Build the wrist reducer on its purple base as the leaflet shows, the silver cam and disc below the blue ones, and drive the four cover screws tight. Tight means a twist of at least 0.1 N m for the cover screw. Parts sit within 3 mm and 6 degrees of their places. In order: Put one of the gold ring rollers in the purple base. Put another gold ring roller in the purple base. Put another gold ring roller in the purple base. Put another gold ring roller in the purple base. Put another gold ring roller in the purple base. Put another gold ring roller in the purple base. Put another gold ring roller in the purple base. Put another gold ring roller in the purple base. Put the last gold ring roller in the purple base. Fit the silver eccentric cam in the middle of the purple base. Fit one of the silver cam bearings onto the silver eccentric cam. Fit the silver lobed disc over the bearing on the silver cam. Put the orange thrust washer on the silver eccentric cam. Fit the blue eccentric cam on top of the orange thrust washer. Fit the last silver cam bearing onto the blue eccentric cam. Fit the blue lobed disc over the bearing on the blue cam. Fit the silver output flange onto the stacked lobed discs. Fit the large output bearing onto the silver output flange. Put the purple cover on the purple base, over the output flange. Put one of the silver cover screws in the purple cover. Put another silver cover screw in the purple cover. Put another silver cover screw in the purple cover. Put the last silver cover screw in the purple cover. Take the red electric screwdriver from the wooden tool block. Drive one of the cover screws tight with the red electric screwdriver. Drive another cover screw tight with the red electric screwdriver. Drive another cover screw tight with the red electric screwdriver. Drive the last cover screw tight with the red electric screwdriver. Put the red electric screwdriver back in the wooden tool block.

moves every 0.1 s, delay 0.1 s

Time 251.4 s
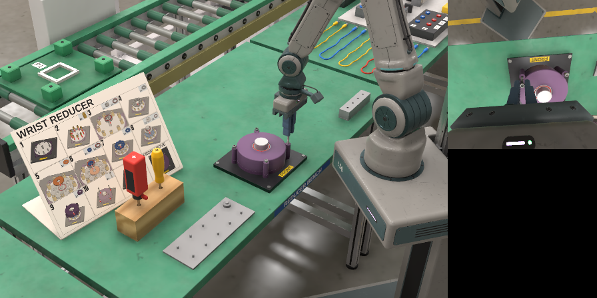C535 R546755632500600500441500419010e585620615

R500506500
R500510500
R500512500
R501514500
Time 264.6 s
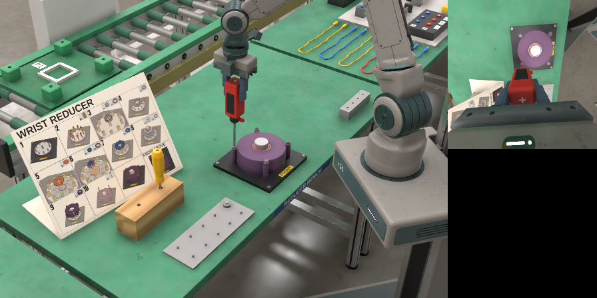C535 R507721626500600500582500443042e584621618

hold
hold
R500508500
hold
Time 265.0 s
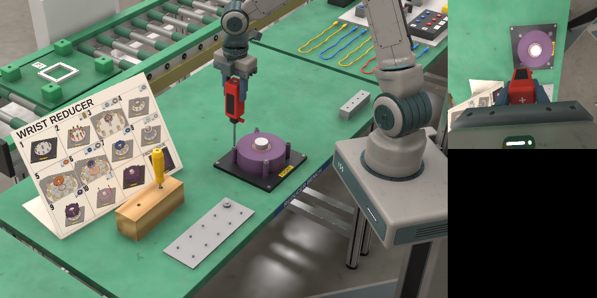C535 R507721626500600500582500443042e584621618

hold
hold
R500508501
hold
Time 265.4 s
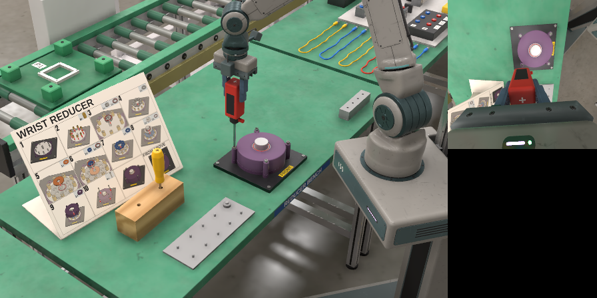C535 R507721625500600500582500443042e584621618

hold
hold
hold
R500507500
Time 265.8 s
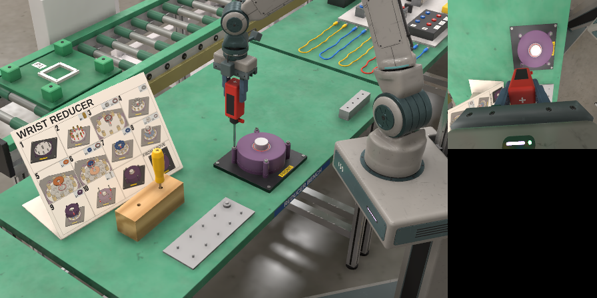C535 R507722626500600500582500443042e584621618

hold
R500507500
hold
R501508500
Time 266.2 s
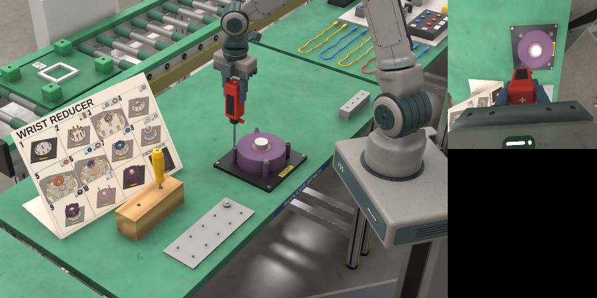C535 R507722626500600500583500444042e584621618

hold
hold
hold
R500503501
R500500501
